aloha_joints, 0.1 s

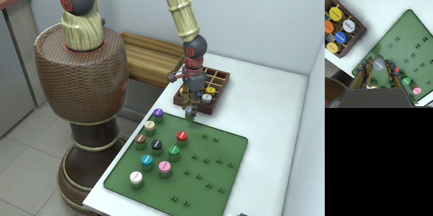R joints 10 20 36 98 0 25 -51, 536 -86 861, 1 0 -100, 66 -75 1, 39. Torso joints 262. Camera 763 -1011 1702, -26 70 -66, 94 35 0
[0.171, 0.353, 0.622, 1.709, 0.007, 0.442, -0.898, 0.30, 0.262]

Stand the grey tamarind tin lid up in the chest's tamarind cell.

[0.104, 0.286, 0.615, 1.762, 0.004, 0.469, -0.828, 0.27, 0.262]
